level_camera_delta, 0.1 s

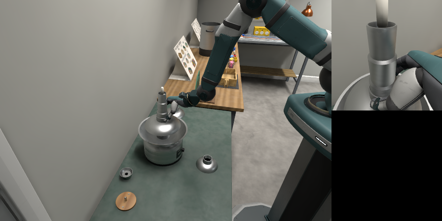R -17 556 803, -59 77 -25, -39 0 92, 51, tips 16 14 124, 24 79 125, 7 81 125. Base. Camera 785, 0 55 84, 100 1 0

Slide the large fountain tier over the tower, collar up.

R501511500500500500485t503529493i498483497m500486497 B500500500
